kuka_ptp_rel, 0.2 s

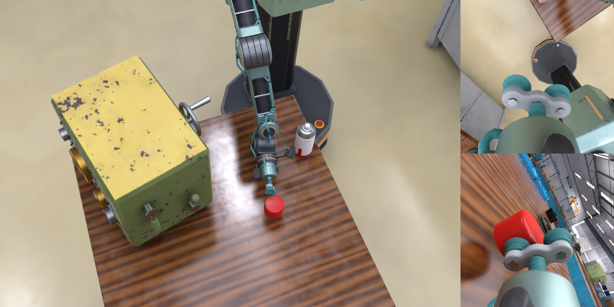R joints 98 9 5 78 13 67 111, 753 -354 926, 97 -23 -5, -1 -26 97, 0. L joints 165 -12 36 64 24 -95 145, 458 -29 1421, 0 -3 -100, -76 -65 2, 40. Torso joints 720. Camera 1464 -715 2539, -48 15 -86, 32 95 -1

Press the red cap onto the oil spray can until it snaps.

R: PTP_REL {A1 6.75, A2 -0.28, A3 -0.88, A4 9.54, A5 -0.63, A6 3.18, A7 -0.23}
L: PTP_REL {A1 -0.07, A2 -0.04, A3 -0.04, A4 -0.09, A5 -0.02, A6 -0.03, A7 0.00}
